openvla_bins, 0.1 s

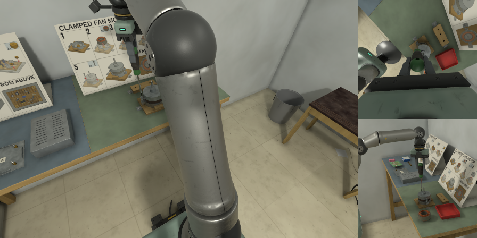R -154 -216 603, -1 67 74, 3 -74 67, 32. Base. Camera 540, 0 -67 -74

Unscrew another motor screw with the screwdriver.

128 128 128 128 128 128 56 128 128 128
